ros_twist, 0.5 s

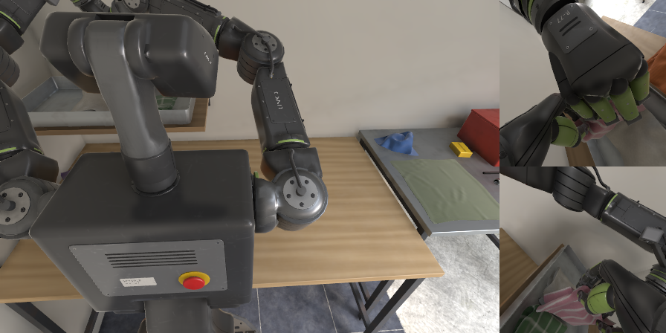R 467 228 520, 33 23 -92, -7 97 22, 0, tips 15 47 121, 22 60 125, 4 59 124, -12 56 122, -27 57 109. L 563 233 523, 25 23 -94, -7 97 22, 0, tips 17 -47 121, 21 -61 125, 4 -60 125, -13 -55 122, -27 -57 110. Base. Camera -271 -115 777, 76 -5 -65, -6 -100 1

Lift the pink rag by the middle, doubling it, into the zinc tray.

right_twist: {linear: {x: -0.001, y: -0.084, z: -0.072}, angular: {x: 0.11, y: -0.01, z: 0.05}}
right_gripper: {position: 0.000}
right_thumb: {thumb_x: 0.000, thumb_y: 0.000, thumb_z: 0.000}
right_index: {index_x: 0.000, index_y: 0.000, index_z: 0.000}
right_middle: {middle_x: 0.000, middle_y: 0.000, middle_z: 0.000}
right_ring: {ring_x: 0.000, ring_y: 0.000, ring_z: 0.000}
right_little: {little_x: 0.000, little_y: 0.000, little_z: 0.000}
left_twist: {linear: {x: 0.000, y: -0.086, z: -0.071}, angular: {x: 0.12, y: 0.01, z: 0.03}}
left_gripper: {position: 0.000}
left_thumb: {thumb_x: 0.000, thumb_y: 0.000, thumb_z: 0.000}
left_index: {index_x: 0.000, index_y: 0.000, index_z: 0.000}
left_middle: {middle_x: 0.000, middle_y: 0.000, middle_z: 0.000}
left_ring: {ring_x: 0.000, ring_y: 0.000, ring_z: 0.000}
left_little: {little_x: 0.000, little_y: 0.000, little_z: 0.000}
cmd_vel: {linear: {x: 0.000, y: 0.000}, angular: {z: 0.000}}
